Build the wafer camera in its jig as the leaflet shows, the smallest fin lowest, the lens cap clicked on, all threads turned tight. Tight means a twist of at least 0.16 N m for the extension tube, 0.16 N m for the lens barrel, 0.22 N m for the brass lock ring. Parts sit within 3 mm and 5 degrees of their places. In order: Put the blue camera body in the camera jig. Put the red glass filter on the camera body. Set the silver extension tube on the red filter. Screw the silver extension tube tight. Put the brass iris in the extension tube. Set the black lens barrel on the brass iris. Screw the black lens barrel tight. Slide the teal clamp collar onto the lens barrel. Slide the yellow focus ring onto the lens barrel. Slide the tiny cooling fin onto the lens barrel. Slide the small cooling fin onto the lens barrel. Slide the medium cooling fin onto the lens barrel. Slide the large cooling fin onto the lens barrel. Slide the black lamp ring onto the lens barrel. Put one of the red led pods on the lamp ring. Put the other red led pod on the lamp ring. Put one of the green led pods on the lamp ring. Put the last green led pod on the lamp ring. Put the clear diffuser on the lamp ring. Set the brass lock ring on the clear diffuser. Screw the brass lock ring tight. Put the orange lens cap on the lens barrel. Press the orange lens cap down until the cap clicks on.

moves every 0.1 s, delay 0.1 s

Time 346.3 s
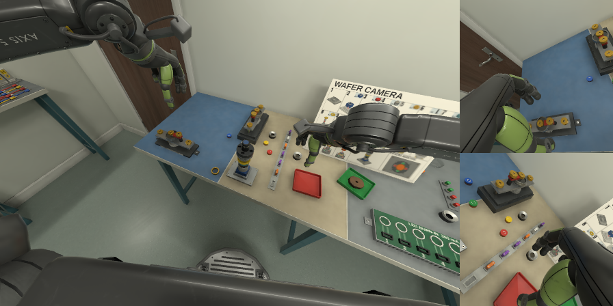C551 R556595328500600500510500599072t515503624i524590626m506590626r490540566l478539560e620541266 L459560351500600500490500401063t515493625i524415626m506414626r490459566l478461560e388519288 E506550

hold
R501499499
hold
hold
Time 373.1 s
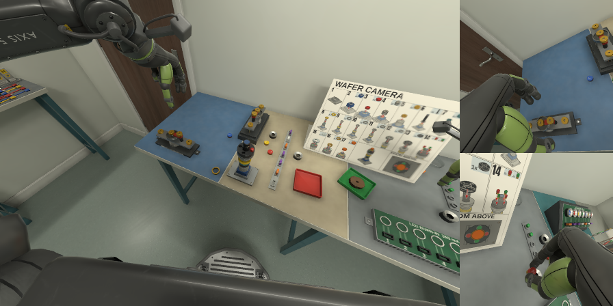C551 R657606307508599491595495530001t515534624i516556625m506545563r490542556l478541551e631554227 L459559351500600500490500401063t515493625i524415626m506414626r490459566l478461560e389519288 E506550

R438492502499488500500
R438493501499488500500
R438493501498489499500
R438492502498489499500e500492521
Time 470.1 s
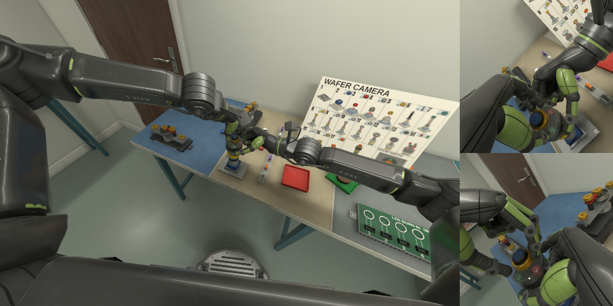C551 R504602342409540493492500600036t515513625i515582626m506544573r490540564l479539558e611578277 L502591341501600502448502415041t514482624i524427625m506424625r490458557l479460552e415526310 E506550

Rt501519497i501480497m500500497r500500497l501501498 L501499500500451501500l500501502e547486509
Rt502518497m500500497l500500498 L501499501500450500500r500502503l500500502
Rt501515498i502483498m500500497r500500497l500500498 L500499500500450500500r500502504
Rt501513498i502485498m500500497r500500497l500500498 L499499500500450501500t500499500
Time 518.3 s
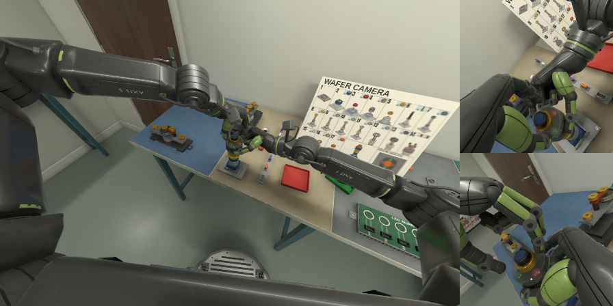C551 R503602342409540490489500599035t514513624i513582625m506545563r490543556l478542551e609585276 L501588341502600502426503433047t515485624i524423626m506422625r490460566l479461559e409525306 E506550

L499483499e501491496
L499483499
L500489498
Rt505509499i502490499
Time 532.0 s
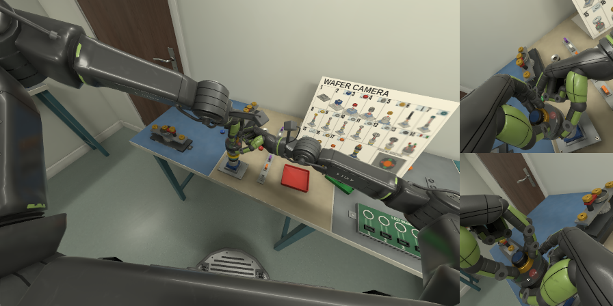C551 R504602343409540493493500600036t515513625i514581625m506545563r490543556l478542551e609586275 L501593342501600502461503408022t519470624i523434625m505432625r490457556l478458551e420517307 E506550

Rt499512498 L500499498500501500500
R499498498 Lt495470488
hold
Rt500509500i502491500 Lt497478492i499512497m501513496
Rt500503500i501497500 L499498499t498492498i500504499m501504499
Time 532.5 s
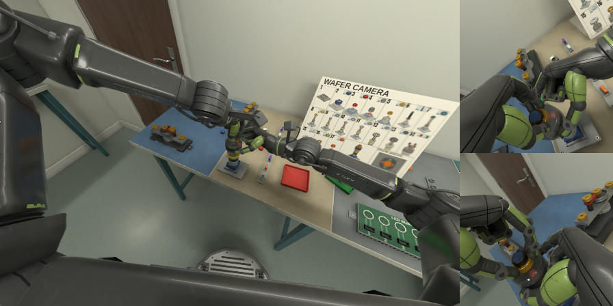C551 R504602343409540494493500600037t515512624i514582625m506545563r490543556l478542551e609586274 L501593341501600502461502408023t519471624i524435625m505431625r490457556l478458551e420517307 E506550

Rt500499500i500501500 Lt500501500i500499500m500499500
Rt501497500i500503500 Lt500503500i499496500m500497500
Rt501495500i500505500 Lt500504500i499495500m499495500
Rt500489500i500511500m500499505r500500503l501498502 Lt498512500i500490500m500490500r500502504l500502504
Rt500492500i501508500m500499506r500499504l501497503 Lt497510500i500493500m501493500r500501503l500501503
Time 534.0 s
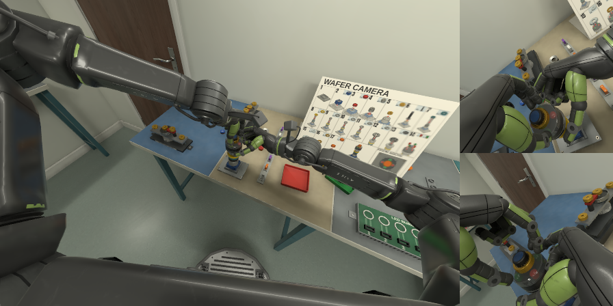C551 R504602343409540493493500600052t515501624i515593625m506543574r490540566l479539559e609586275 L501592341501600502460502408044t516483624i523424625m506424625r490460565l479460559e419517307 E506550

R505499499 L498487500
R512499500 L497484500
R521496501 L494481501
R530493501 L492480502
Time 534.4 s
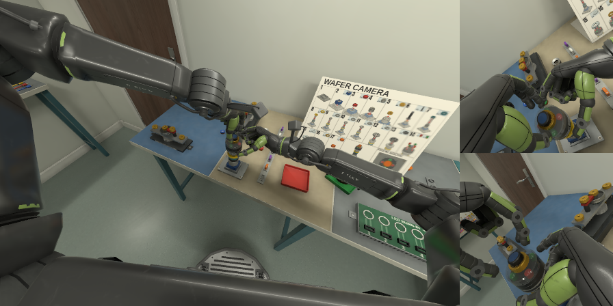C551 R508601343409540493493500600052t515501624i515593625m506543574r490540566l479539560e611584274 L500587342501600502460503408044t516483624i523424625m506424625r490460566l479461560e418515305 E506550

R534489502 L494487501
R531486502 L497495500
R518489500
R505495499
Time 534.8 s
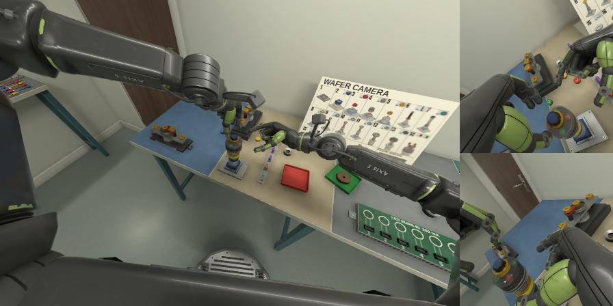C551 R522597344409540493493500600052t515501624i515593625m506543574r490540566l479539560e618576267 L498582343501600502460503408044t516483624i523424625m506424625r490460566l479461560e415514303 E506550

hold
hold
hold
hold
B500497500
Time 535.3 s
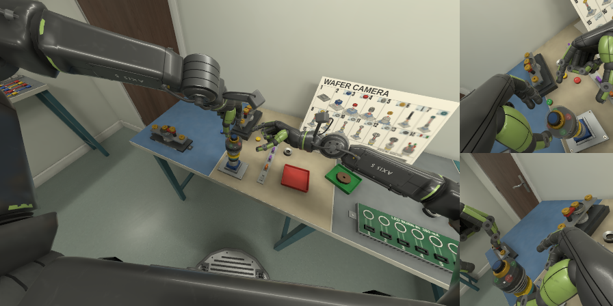C551 R522597344409540493493500600052t515501624i515593625m506543574r490540566l479539560e618576267 L498582343501600502460502408044t516483624i523424625m506424625r490460566l479461560e415514303 E506550

B499489500
B499477501
B498465501
B497455500
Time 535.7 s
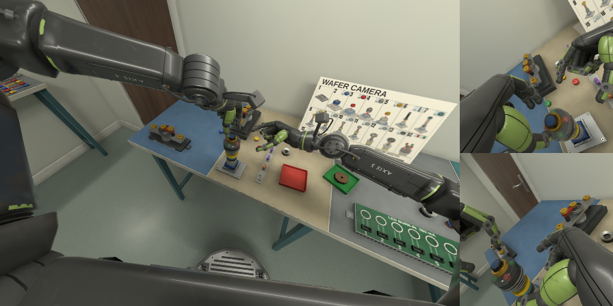C551 R522596344409541493493500600052t515501624i515593625m506543574r490540566l479539560e621576267 L499583343502600502460503408044t516483624i523424625m506424625r490460566l479461560e418514303 E506550

R506500498500500500500 B497448500
B497445501
B497444501
B497446501
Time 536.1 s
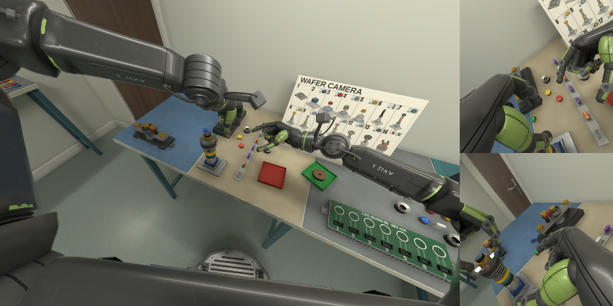C551 R522597344409540493493500600052t515501624i515593625m506543574r490540566l479539560e618576267 L499582343501600502460502408044t516483624i523424625m506424625r490460566l479461560e415514304 E506550

B498452501
B498461501
B498470500
B499481500
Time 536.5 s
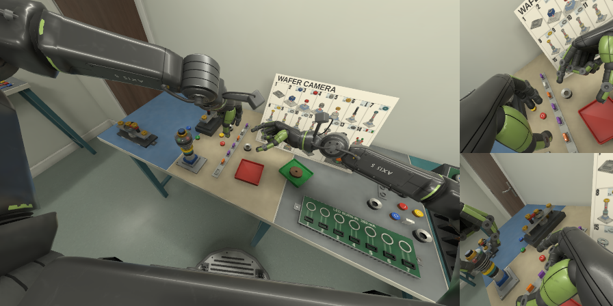C551 R521597344409540493493500600052t515501624i515593625m506543574r490540566l479539560e617576267 L498582343501600502460502408044t516483624i523424625m506424625r490460566l479461560e413514304 E506550

R495498499
hold
hold
hold
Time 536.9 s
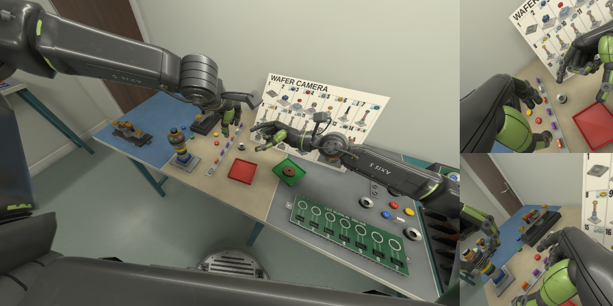C551 R521597344409540493492500600052t515501624i515593625m506543574r490540566l479539560e618576268 L497582343501600502460503408044t516483624i523424625m506424625r490460566l479461560e414514303 E506550

hold
hold
hold
L499499499
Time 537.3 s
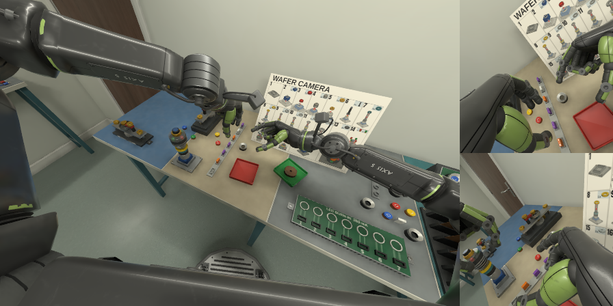C551 R522597344409540493493500600052t515501624i515593625m506543574r490540566l479539560e618576267 L498582343501600502460502408044t516483624i523424625m506424625r490460566l479461560e415514303 E506550

hold
hold
hold
Rt500498500i501502500m500500505
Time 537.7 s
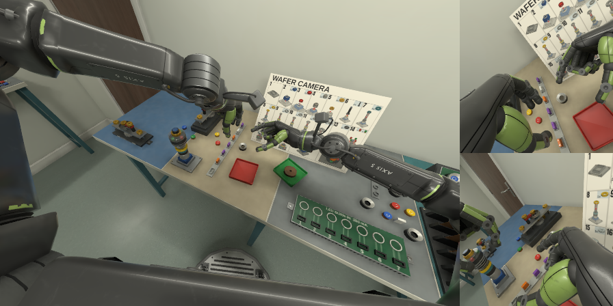C551 R522597344409540493493500600052t515501624i515593625m506543574r490540566l479539560e618576267 L499582343501600502460502408044t516483624i523424625m506424625r490460566l479461560e415514303 E506550

Rt500494500i504507500m499504523
Rt500490499i506507500m499527543
Rt500489499i506508500m500552544
Ri505506499m501557526
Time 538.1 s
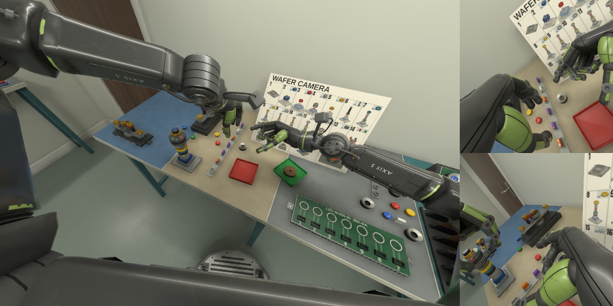C551 R522597344409540493493500600070t515493624i520600625m505557610r490540566l479539560e618576267 L498582343501600502460502408044t516483624i523424625m506424625r490460566l479461560e415514303 E506550

Ri503505499
Rm501517499
hold
Rt500504502i500498501m500499500
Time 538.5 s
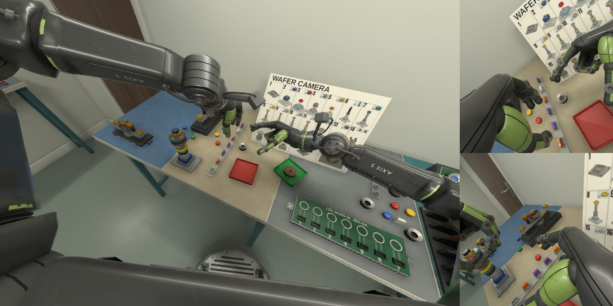C551 R522597344409540493493500600096t515488623i524606624m506606625r490540566l479539560e618576267 L498582343501600502460502408044t516483624i523424625m506424625r490460566l479461560e415514303 E506550

R499490499t500518502i500488501m500488500 L493495500500499500500
R499478499t500516501 L484490501500498500500
R498463498501501494500t500511500i500488500m500489500 L472484503500497500500
R497450497501503486500i500489500m500488500 L462478505500496500500
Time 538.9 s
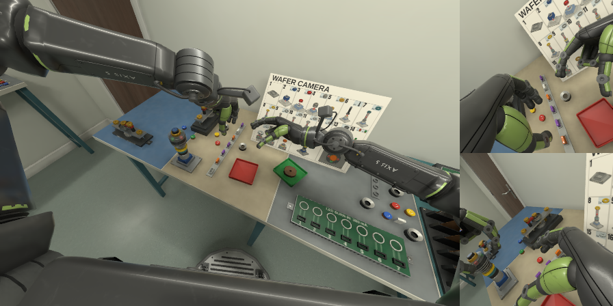C551 R521588344410543494493500600075t515504626i524593625m506594625r490540566l479539560e619571268 L492579343501600502463502407044t516483624i523424625m506424625r490460566l479461560e409513300 E506550

R502443494501506482500t500501498i500488500m500488500 L455474506500494500500
R511445488501507480500t500501498i500489500m500488500 L453473506499494500500e468501476
R524458479501506480500t500508500i500496500m500495500 L452472506499494500500e470502475
R536477469500506480500t500511500i500495500m500495500 L453471506500494501500
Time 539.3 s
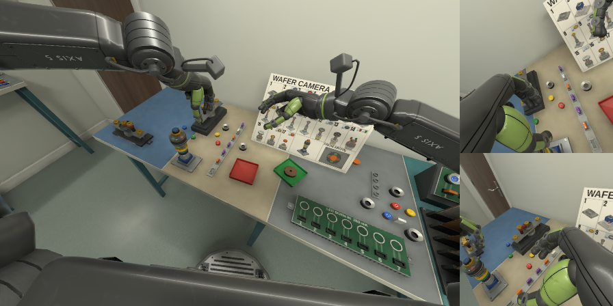C551 R526568341423564502502499600060t515506624i524580626m506581625r490540566l479539560e621558270 L475569346501600501470502405044t516483624i523424625m506424625r490460566l479461560e399514293 E506550

R543494463499506480500t500501500i500499500m500499500 L454472506500494501500
R546501462499505480500t500502499i500496499m500496499r500500499l500500499 L454472507499494501500
R545504462498505480500t500504500i500498500m500498500r499500500l501500500 L453472507499494500500
R544505463497505480500t500505500m500498500r500500501 L452472507500494500500e484505481
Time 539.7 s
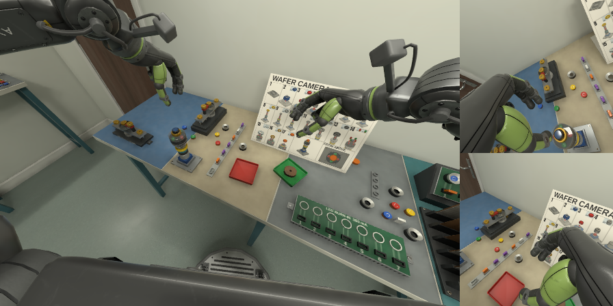C551 R547567324448585508512498599049t515513624i523576625m506577625r490540566l479539559e628549252 L452555350501600501480501402044t516483624i523424625m506424625r490460566l479461560e384518281 E506550

R545505464497505479500t500501500r500500501 L453473507500494501500
R545505464497505479500t500506499i500497499m500496499r500500499l500500499 L456474507500494501500
R548505474496505480500t500501500i500499500m500499500r500500499l499500500 L463478505499495500500
R552506489496505480500t500501500i500501500m500501500 L473483504500496500500
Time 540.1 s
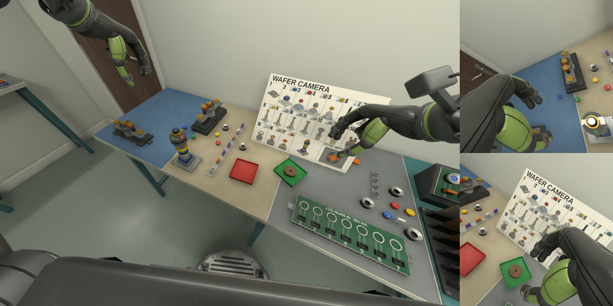C551 R569569310477597508521497598041t515518624i523574625m506574625r490540566l479539559e631549237 L433545353501600500488500401044t516483624i523424625m506424625r490460566l479461560e380520276 E506550

R552506508496505482500r500500501 L485490502
R549506525495505484500l501500500
R547506535496503489500
R545505538
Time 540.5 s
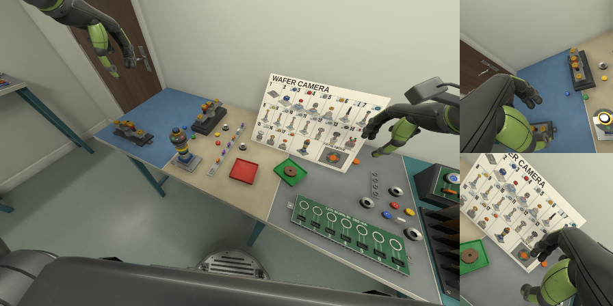C551 R589571316498600503527498596044t515517624i523576625m506576625r490540566l478539560e631550237 L429543354501600500490501401044t516483624i523424625m506424625r490460566l479461560e379520275 E506550

R546505538500500498500
R546505537
R546505537e498499512
R546505538e497498516 L499499499
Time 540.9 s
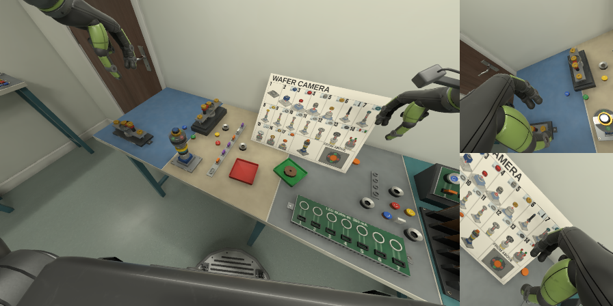C551 R612574334501600502527498596044t515517624i523576625m506577625r490540566l479539560e630551243 L429543354500600500490500401044t516483624i523424625m506424625r490460566l479461560e379520274 E506550

R546507539e495499523
R544511538e494500526
R537523531
R527540523
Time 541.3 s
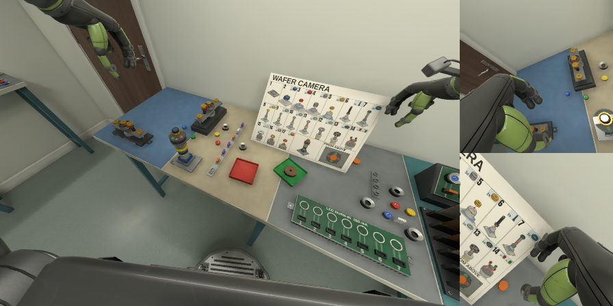C551 R630579349500600501527499596044t515517624i523576625m506577625r490540566l479539560e628551252 L429543354500600500490500401044t516483624i523424625m506424625r490460566l479461560e379520274 E506550

R516553513
R506558505
R500561500501500500500
R498561499
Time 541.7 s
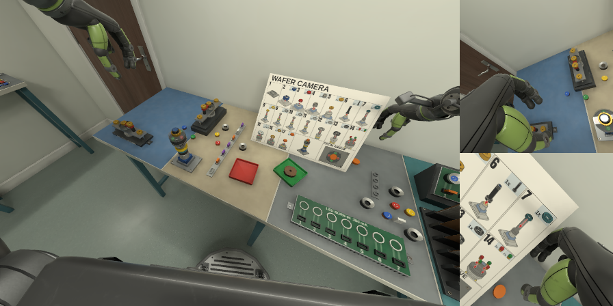C551 R635604353501600502527498596044t515517624i523576625m506577625r490540566l479539560e628557253 L429543353500600500490500401044t516483624i523424625m506424625r490460566l479461560e379520274 E506550

R499554499
R499544499
R499528499
R498511499
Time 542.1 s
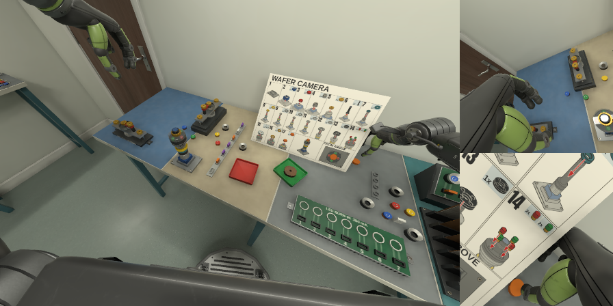C551 R635622353501600502527498596044t515517624i523576625m506577625r490540566l479539560e627562253 L429543354500600500490500401044t516483624i523424625m506424625r490460566l479461560e379520274 E506550

hold
hold
R500498497
R501498489500501500500
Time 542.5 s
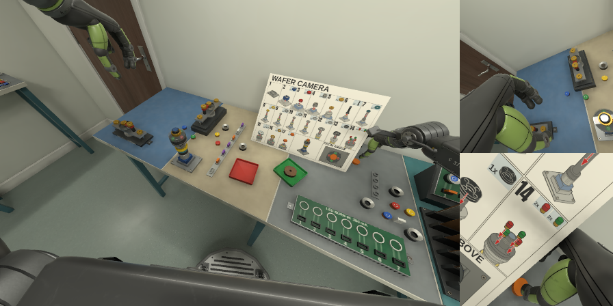C551 R635624353501600502527498596044t515517624i523576625m506577625r490540566l479539560e627562253 L429543353500600500490500401044t516483624i523424625m506424625r490460566l479461560e379520274 E506550

R502499482500502500500
R502499486
hold
R499498499
